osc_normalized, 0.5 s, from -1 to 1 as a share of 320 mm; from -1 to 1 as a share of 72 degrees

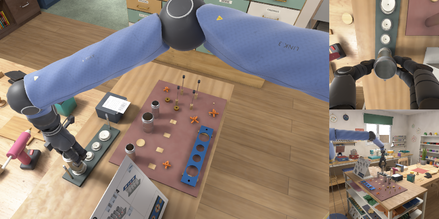R 890 133 128, -1 -1 -100, -96 -27 1, 40, tips 0 -31 176, 15 32 178, -15 31 177. Base. Camera 366 212 909, 41 -49 -77, -75 -66 2

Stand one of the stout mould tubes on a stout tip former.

[-0.001, -0.001, -0.003, 0.000, 0.000, 0.000, 0.67, 0.000, 0.000, 0.000, 0.000, 0.000, 0.000, 0.000, 0.000, 0.000, 0.000, 0.000, 0.000]
